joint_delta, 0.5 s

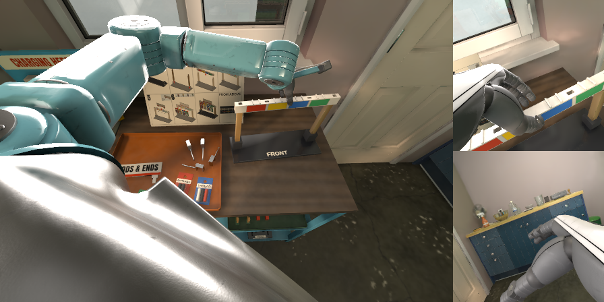R joints -53 13 28 109 40 23 62, 232 -493 101, 93 16 -34, 25 -93 25, 96, tips 15 -12 123, 21 106 124, 4 106 125. L joints 88 40 -90 106 40 -80 123, 583 173 242, 30 -31 -90, -73 -68 -1, 30, tips 15 -25 124, 21 -69 126, 4 -70 125. Torso joints 358. Base. Head 38 55. Camera 108 44 603, 45 35 -82, 62 -79 0

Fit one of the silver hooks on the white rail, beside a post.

R501500500499500500500500 L513618553431738659192501t500502500i500499500m500499500 E499500
